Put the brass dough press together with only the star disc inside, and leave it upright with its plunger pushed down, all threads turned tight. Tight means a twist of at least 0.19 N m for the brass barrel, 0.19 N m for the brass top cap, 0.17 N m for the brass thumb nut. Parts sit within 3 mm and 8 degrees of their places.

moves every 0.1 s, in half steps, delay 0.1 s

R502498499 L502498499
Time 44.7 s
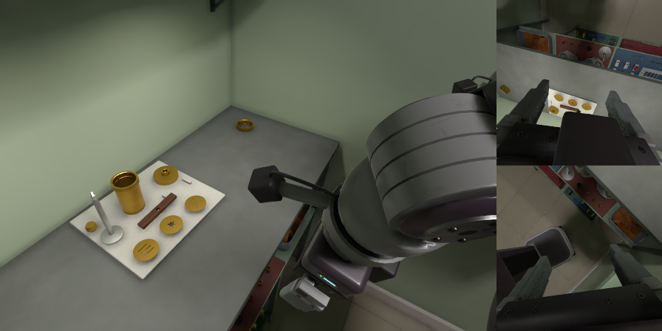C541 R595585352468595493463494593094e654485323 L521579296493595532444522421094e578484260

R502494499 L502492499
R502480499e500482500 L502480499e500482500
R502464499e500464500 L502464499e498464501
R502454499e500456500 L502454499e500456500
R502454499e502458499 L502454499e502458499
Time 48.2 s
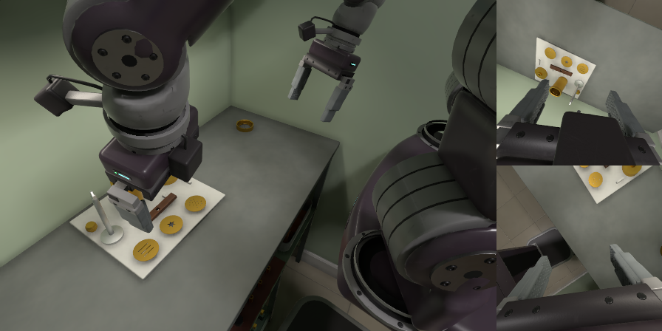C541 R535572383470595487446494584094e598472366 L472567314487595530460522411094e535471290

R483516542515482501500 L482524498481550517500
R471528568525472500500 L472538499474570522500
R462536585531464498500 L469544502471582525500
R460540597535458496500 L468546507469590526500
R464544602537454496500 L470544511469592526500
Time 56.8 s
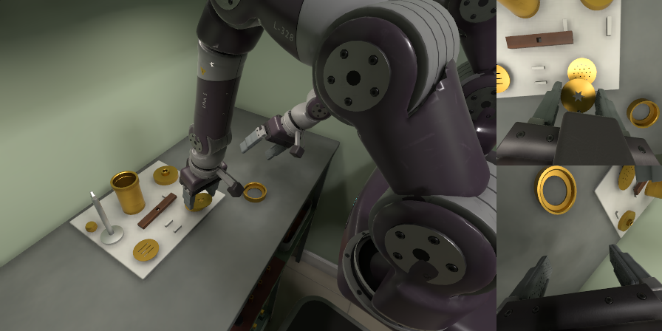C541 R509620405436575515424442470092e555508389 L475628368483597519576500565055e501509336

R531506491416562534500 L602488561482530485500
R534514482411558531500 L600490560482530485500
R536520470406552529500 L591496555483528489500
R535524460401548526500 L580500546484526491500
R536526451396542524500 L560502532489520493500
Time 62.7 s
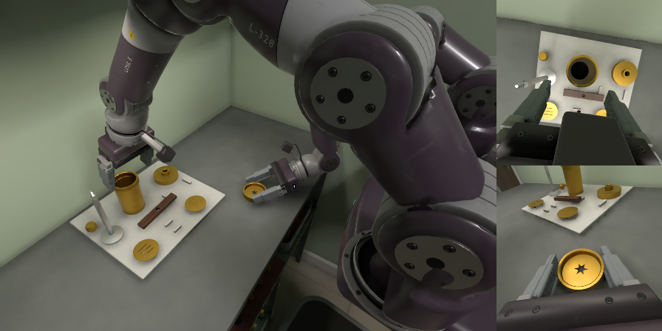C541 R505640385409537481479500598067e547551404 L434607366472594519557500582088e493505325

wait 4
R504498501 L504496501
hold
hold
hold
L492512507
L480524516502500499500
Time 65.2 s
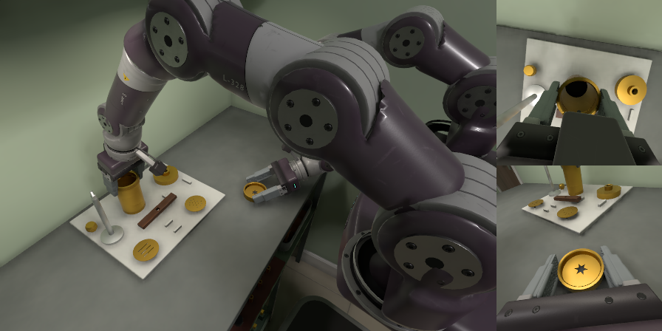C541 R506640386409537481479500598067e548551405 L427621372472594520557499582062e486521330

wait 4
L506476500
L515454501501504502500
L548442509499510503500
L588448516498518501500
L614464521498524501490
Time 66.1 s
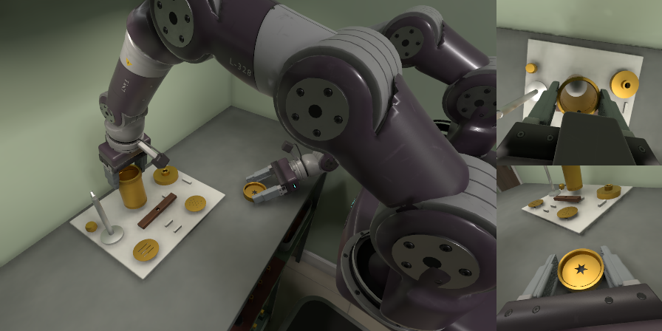C541 R505640386409537481479500598067e548551405 L431614373472594521560500580064e490514330

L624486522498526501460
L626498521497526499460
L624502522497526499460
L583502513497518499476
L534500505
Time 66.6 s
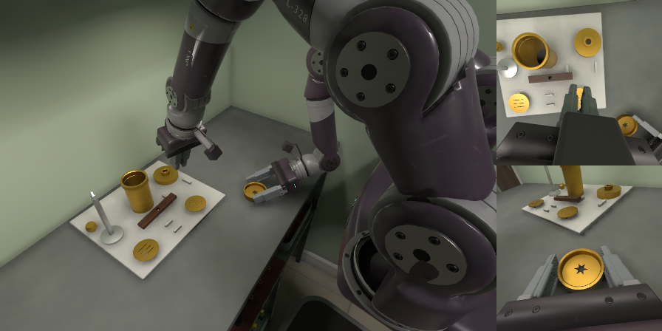C541 R506640386409537481479500598067e548551405 L463610379476594525577502564000e505501332

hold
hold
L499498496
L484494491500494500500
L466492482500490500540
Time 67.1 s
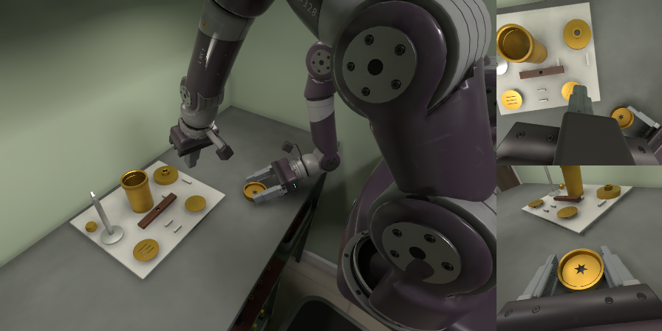C541 R506640386409537481479500598067e548551405 L467610379477594525578502562000e507500333

L439490473502484499540
L422492464501478497540
L415492462501474497540
L419492463502476499540
L439494471501482502540
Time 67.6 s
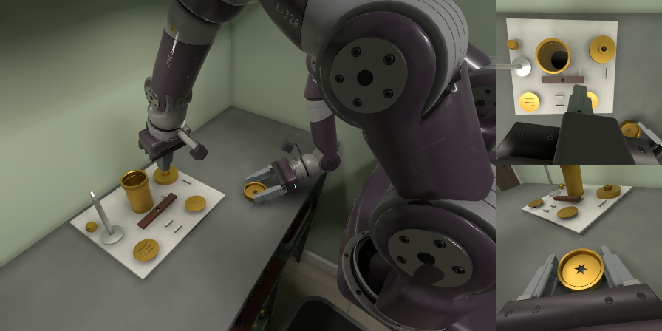C541 R506640386409537481479500598067e548551405 L450608372475594522567500574000e499502329

L461496480501488502540
L481496490500494500540
L496498495500498500526
L502498499
hold
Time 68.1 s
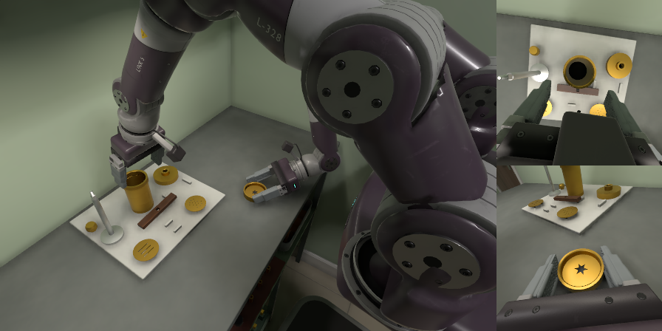C541 R506640386409537481479500598067e548551405 L440608368474594520559499580088e495504326

L501500502
L492510507
L481520513
L472532518
L471538521499500503500
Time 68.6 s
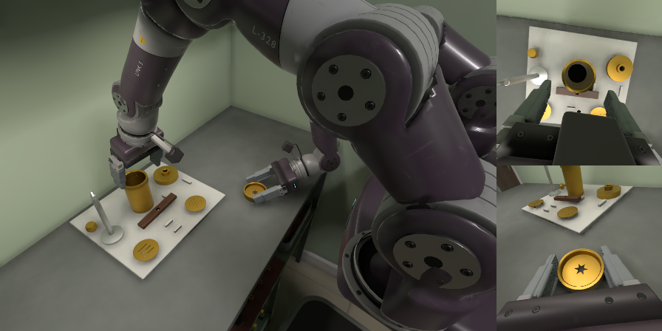C541 R506640386409537481479500598067e548551405 L437610370473594520560500580088e493508327

L478536516
L488530508
L495526504
L500522500
L502512499
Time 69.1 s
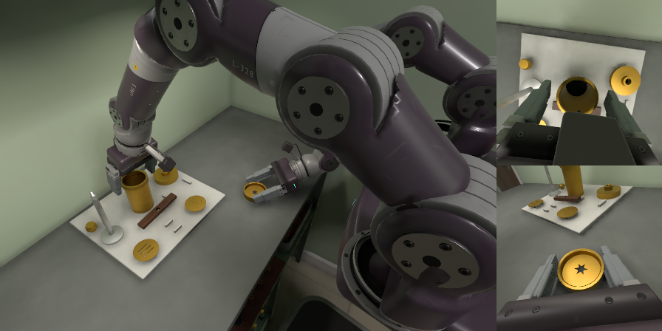C541 R506640386409537481479500598067e548551405 L432620373473594519560501580088e488518331

hold
hold
L502498499500500500460
L502498499500500500460
L502498499500500500460
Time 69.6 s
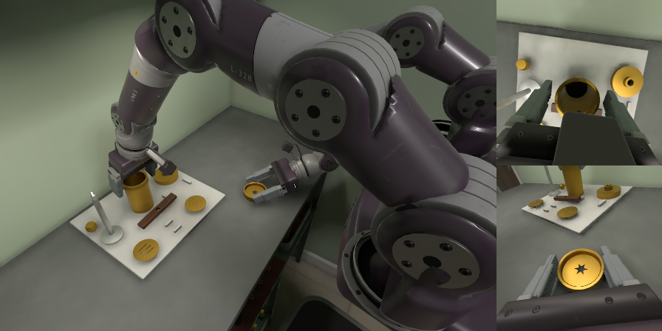C541 R506640386409537481479500598067e548551405 L432622373473594520560501580070e488519331

L504500499500500500490
L504500499500500500490
L502500499500500500490
hold
hold
hold
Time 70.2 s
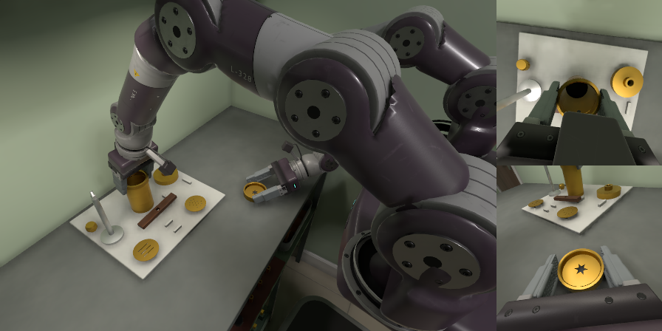C541 R506640386409537481479500598067e548551405 L432622373472594520560501580062e488519331

hold
L506478498
L513456502500502500500
L541444509501510502500
L579448514501516502500
L604460518498522501500
L615476521497524499500
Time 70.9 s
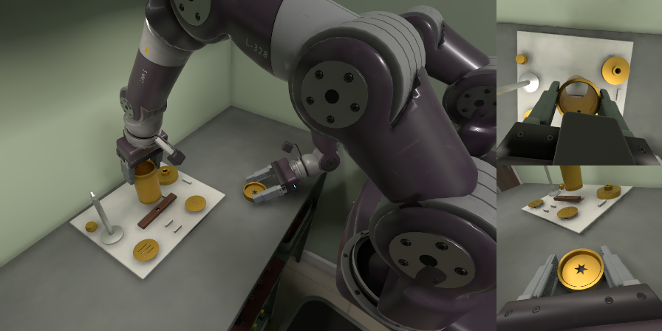C541 R505640386409537481479500598067e548551405 L441613375473594522565501576062e495509331

L618490522499524498500
L619496524500526500500
L618498522500526500500
L620498521499526498500
L622500523499526498500
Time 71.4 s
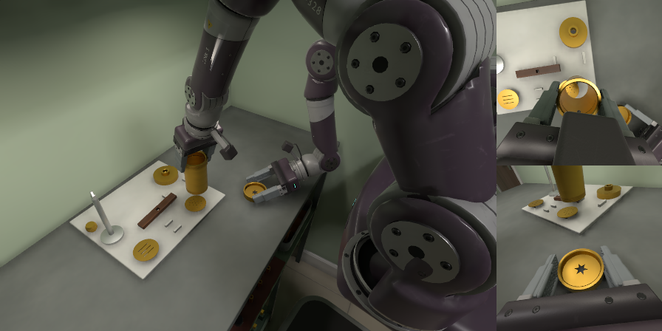C541 R506640386409537481479500598067e548551405 L472610381478594526580502560062e510499334

L621502523501526497500
L614500521501526497500
L604500518501522497500
L582498516501516497500
L557498512499512498500
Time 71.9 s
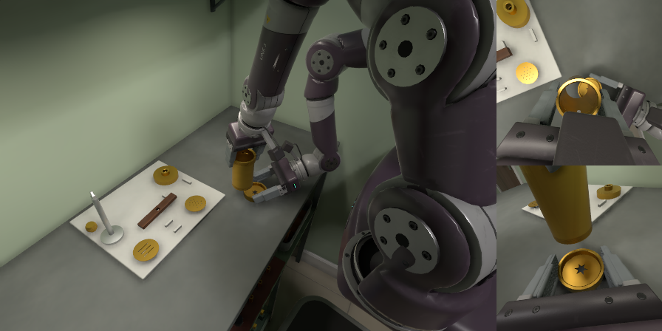C541 R506640386409537481479500598067e548551405 L502611386486594531592501540062e524496338

L530498506500508500500
L511496502
hold
hold
L503512501
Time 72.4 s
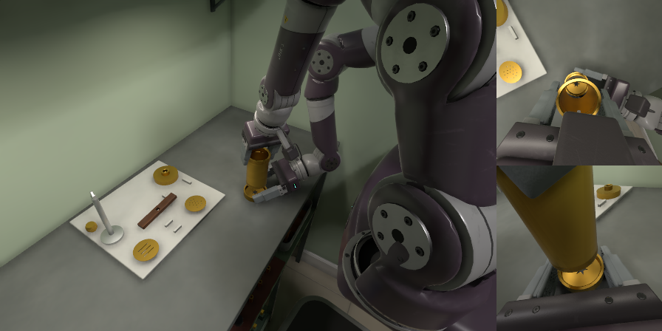C541 R506640386409537481479500598067e548551405 L509612388489594531594500534062e527496339

L501526502
L501530502
L503524501
L502518499
L501512497
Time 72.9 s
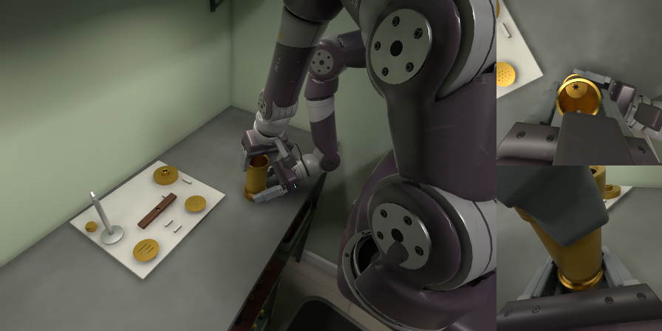C541 R506640386409537481479500598067e548551405 L509619389488594531594500534062e526501343

L501504497
hold
hold
L502500499502500499515
hold
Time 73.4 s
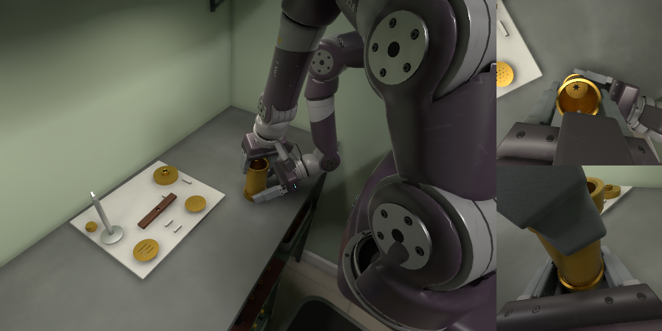C541 R506640386409537481479500598067e548551405 L509620388488594531594500534065e525502344

hold
L501498497500500500500
L501498497498484494500
L503498497494458483500
L502498495489436476500
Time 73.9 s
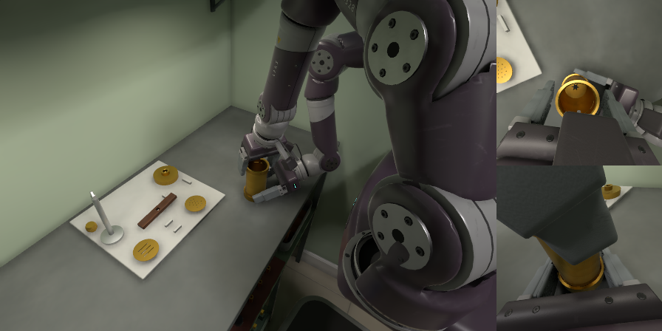C541 R506640386409537481479500598067e548551405 L509620389489595530590497543077e525502344

L504500492487424475500
L502498495486418477500
L502498495484412478500
L502498495483408481500
L504498494482406485500
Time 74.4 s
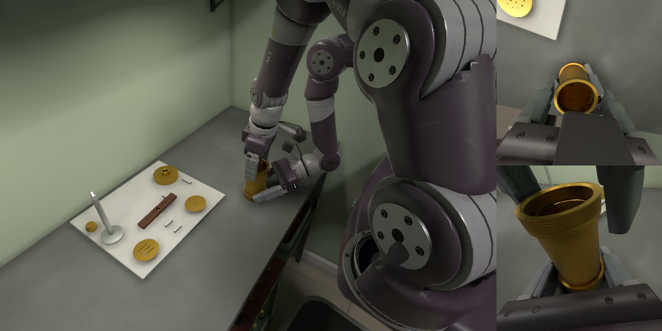C541 R506640386409537481479500598067e548551405 L510621388496599510533492594077e525504346

L502498495486404490500
L501498497494400494500
L501498497499400498500
L501498497500398500500
L501498497500396500500
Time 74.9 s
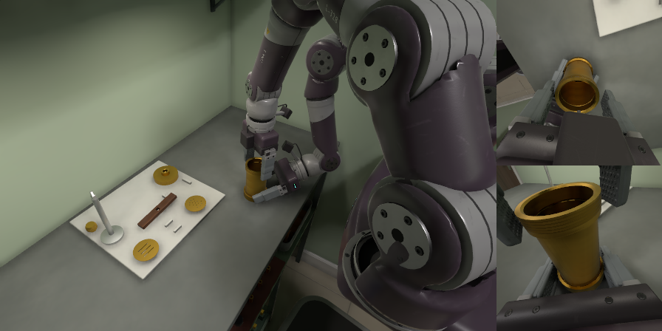C541 R506640386409537481479500598067e548551405 L510621387500600500443500582077e524506349

L501498497500396500500
L502498499501394502500
L500498500501394502500
L499498498500416500500
L501498497500460500500
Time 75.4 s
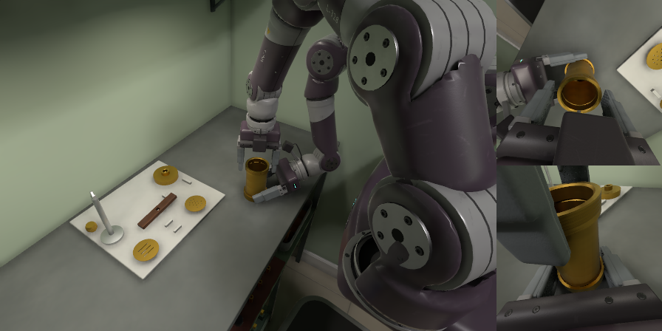C541 R506640386409537481479500598067e548551405 L510620387500600500400500499077e524506349

hold
hold
hold
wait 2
L499500496
hold
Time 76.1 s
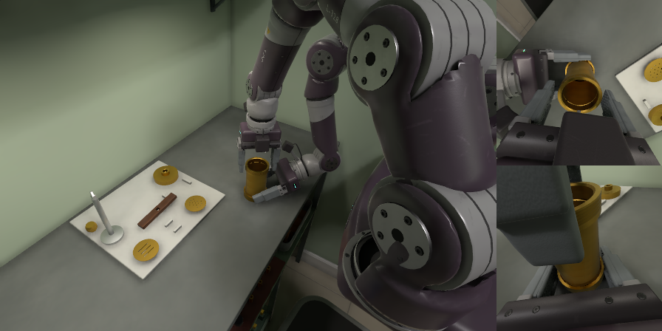C541 R506640386409537481479500598067e548551405 L510620387500600500401500489077e524506349

hold
hold
L501498496500500500460
L502498493500508500460
L502498495502548499460
L501498496500594500490
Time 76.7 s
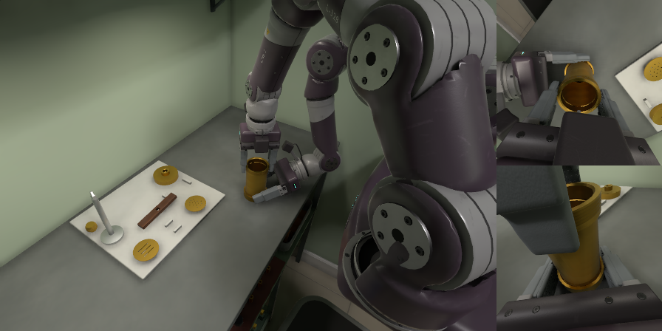C541 R506640386409537481479500598067e548551404 L510621387500600500400500496063e524506348

L501498496500614500490
L501500496500618500490
L501500496500620500500
L499500496498620501500
L499500498498618501500
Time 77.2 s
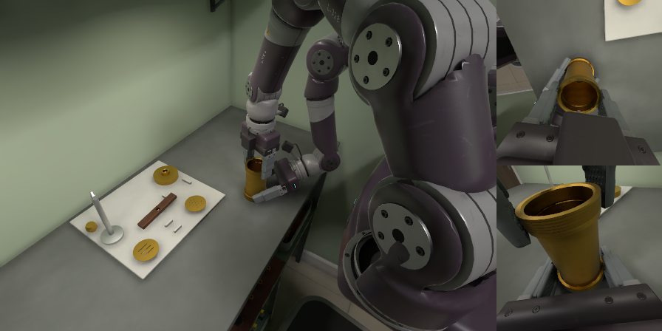C541 R506640386409537481479500598067e548551404 L510621386500600501450499586063e524506348

L499500498500618500500
L499500498500618500500
L499500498500618500500
L499500498501618502500
L500500500501618502500
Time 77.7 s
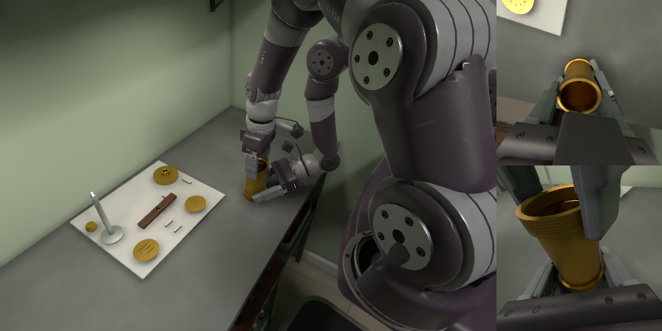C541 R506640386409537481479500598067e548551405 L510621386501600501556499583063e524506348

L500500500499618503500
L500500500501618502500
L500500500500618500500
L500500500500616500500
L500500500501618502500
